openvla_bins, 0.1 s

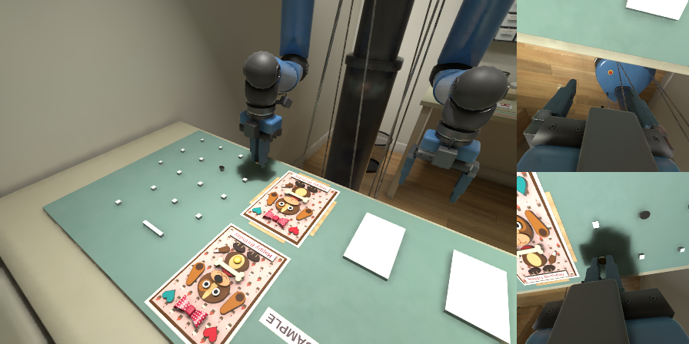R 3 -38 681, -2 80 60, -80 -37 47, 14. L 387 32 586, -1 81 59, -80 -36 47, 94. Base. Camera 423, 1 -81 -59

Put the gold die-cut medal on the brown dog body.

144 137 117 128 128 128 27 128 128 128 128 128 128 255 128 128 128
